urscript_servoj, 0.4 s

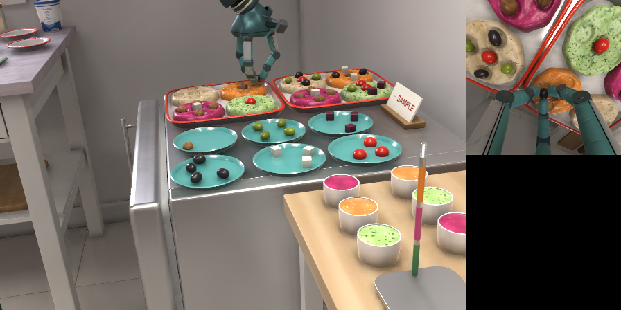R joints -51 53 32 -26 -54 -136, 491 453 897, 0 0 -100, -95 -30 1, 15, tips 0 -15 153, 14 8 152, -14 8 152. Torso joints 727. Base. Camera 601 -752 1235, -14 90 -41, 99 11 -8
servoj([-0.8978, 0.9306, 0.5551, -0.4603, -0.9364, -2.3768])
rq_move(229)
set_thumb([0.000, -0.015, 0.153])
set_index([0.014, 0.008, 0.152])
set_middle([-0.014, 0.008, 0.152])
set_torso([0.727])
set_base([0.000, 0.000, 0.0000])

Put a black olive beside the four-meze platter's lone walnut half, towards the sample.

servoj([-0.8993, 0.9532, 0.4689, -0.4856, -0.8780, -2.3372])
rq_move(255)
set_thumb([0.000, -0.012, 0.151])
set_index([0.010, 0.006, 0.150])
set_middle([-0.009, 0.005, 0.150])
set_base([0.000, 0.000, 0.0003])
